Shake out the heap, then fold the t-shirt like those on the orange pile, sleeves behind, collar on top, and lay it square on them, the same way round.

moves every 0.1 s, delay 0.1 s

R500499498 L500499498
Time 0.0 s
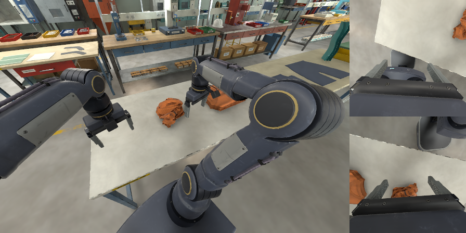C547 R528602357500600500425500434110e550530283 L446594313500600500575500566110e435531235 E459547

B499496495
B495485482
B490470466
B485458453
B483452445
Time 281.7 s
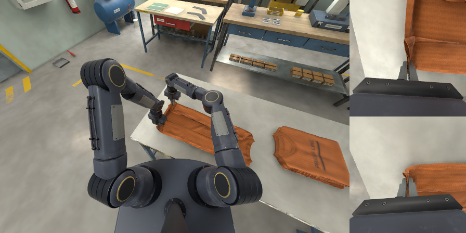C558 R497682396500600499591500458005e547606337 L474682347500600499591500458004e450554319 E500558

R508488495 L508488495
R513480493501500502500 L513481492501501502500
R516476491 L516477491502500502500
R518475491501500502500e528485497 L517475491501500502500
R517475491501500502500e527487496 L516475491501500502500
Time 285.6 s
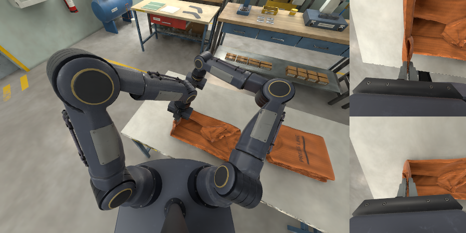C558 R527637381487599506590514459005e587576323 L504637332487599506590514458004e459532292 E500558

B473442500
B473443500
B474445500
B476449500
B480456500
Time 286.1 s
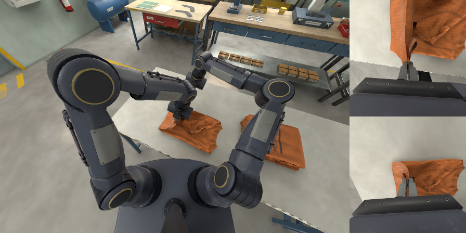C558 R527637381487599506590515459005e587576323 L504637332487599506590514458004e458532292 E500558

B483463500
B488473500
B492483500
B496493500
hold
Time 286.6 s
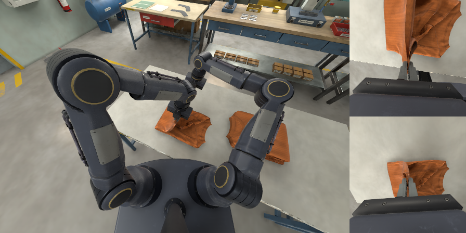C558 R526637382487599506590515459005e588576323 L503637332487599506590514458004e460532291 E500558

hold
R500499499
hold
hold
hold
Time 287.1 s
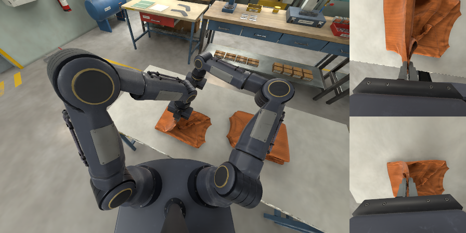C558 R527637381487599506590515459005e590576322 L504637332487599506590514458004e461532291 E500558

hold
hold
R503503497501500501500 L503503497501500501500
R507507494501500502500 L507508494501500502500
R513512492501500503500 L512512492502500504500
R515516491502500505500 L515516491502500504500
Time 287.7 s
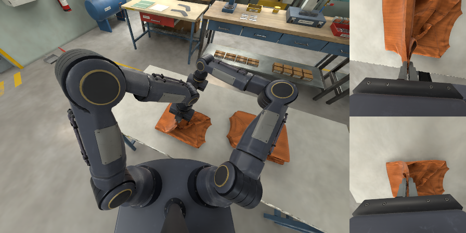C558 R529639380485599507590517459005e592576321 L506639331485599507589516458004e464533291 E500558

R517518490503500505500 L516518490502500504500
R516518490503500505500 L516519490503500505500
R515518490502500505500 L515518491503500505500
R515519490502500505500 L515519491503500505500
R515519491502500504500e520515487 L514520491503500505500
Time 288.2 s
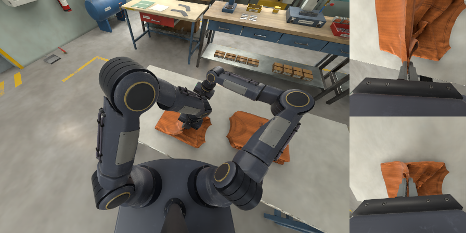C558 R538650375475596511587527460005e605580313 L515650326476596511587527459004e479537292 E500558

R514519492502500504500 L514520491502500504500
R513520492502501505500 L514520492502500504500
R514521492502501505500 L513520492503500505500
R514521492503500505500 L513521492503500505500
R512520493503500505500 L513521493503500505500
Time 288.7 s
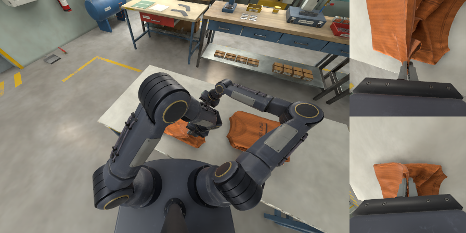C558 R546660372468593515584536460005e615588306 L523660322468593515585536461004e495546291 E500558

R512521493502500505500 L512521493502500505500
R512521493502500505500 L511521493502501505500
R511522493503500505500e513525486 L511522493503500505500
R511521494503500505500 L511521494503500504500
R509518495502500504500 L509518495502500503500
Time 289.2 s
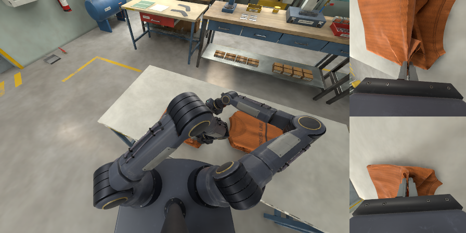C558 R553674368458588520580547462005e623599298 L530674319458588520580547463004e510558289 E500558

R505512496501500502500 L505512496501500503500
R502505497501500501500 L501506497
hold
hold
R499499500
hold
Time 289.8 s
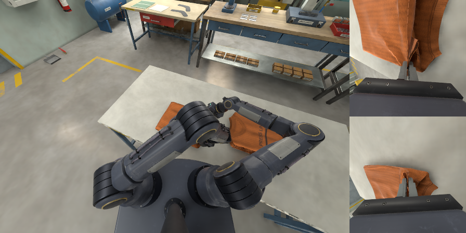C558 R555679367455587521578550463005e625605294 L532679318455587521579550463004e515565288 E500558

hold
L500499500
hold
hold
hold
